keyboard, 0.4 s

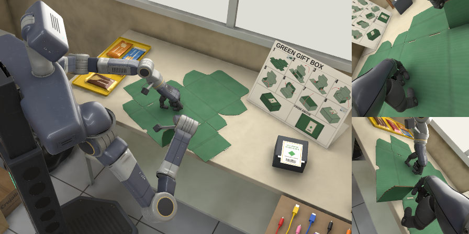R 27 1208 1107, -1 99 12, -8 -12 99, 19, tips 17 23 106, 17 71 107, 6 43 74, -10 40 66, -22 39 59. L -3 1269 1312, 1 100 0, -96 1 26, 11, tips 16 -28 102, 18 -65 103, 6 -43 73, -10 -41 65, -21 -40 58. Base. Camera 1263, 1 71 71, 100 -2 0

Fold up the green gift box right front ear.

R> a24 r10 w30 L> z8
